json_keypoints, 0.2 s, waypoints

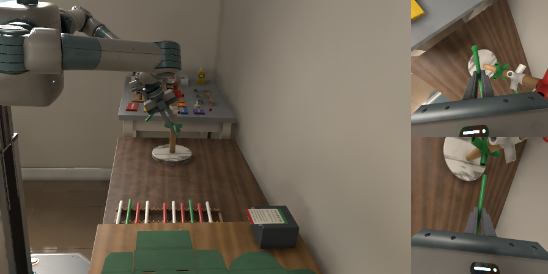R 539 223 202, 49 0 -87, 87 10 49, 11. L 451 472 201, 39 -19 -90, 80 -41 43, 11. Base. Camera 439 -1296 803, 14 92 -38, 99 -12 8
{"right": {"points": [480.7, 222.6, 307.1, 526.1, 221.4, 195.0, 552.7, 224.4, 209.9]}, "left": {"points": [404.0, 494.7, 309.1, 462.9, 465.6, 207.5, 438.2, 478.1, 194.2]}, "base": [0.0, 0.0, 0.000]}

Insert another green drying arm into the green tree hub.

{"right": {"points": [478.8, 240.3, 289.4, 529.7, 239.9, 180.2, 546.9, 241.9, 190.1]}, "left": {"points": [440.1, 539.0, 319.6, 505.7, 530.7, 218.9, 488.2, 534.2, 209.3]}, "base": [0.1, 0.1, 0.000]}
